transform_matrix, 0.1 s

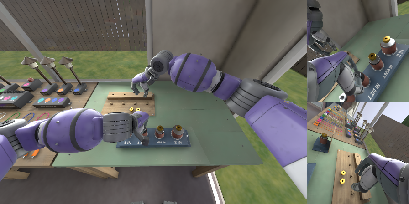R 547 65 154, 0 0 -100, 50 87 0, 32, tips 15 24 124, 24 70 125, 7 71 126, -10 41 66. L 378 47 86, 0 0 -100, -94 34 0, 14, tips 17 -26 107, 18 -66 108, 6 -45 63, -10 -42 56. Base. Head 0 48. Camera 151 0 528, 67 0 -74, 0 -100 0
right matrix: -0.865 0.502 0.004 0.547 0.502 0.865 0.001 0.065 -0.003 0.003 -1.000 0.154; gripper: 0.032; thumb: 0.015 0.024 0.124; index: 0.024 0.070 0.125; middle: 0.007 0.071 0.126; ring: -0.010 0.041 0.066
left matrix: -0.342 -0.940 -0.005 0.378 -0.940 0.342 -0.003 0.047 0.004 0.003 -1.000 0.086; gripper: 0.014; thumb: 0.017 -0.026 0.107; index: 0.018 -0.066 0.108; middle: 0.006 -0.045 0.063; ring: -0.010 -0.042 0.056
base: 0.000 0.000 0.000
head: -0.001 0.837

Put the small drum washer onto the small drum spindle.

right index: 0.024 0.069 0.125; ring: -0.010 0.041 0.065
left matrix: -0.342 -0.940 -0.003 0.378 -0.940 0.342 -0.003 0.047 0.004 0.002 -1.000 0.083; gripper: 0.000; thumb: 0.017 -0.029 0.105; index: 0.018 -0.062 0.106
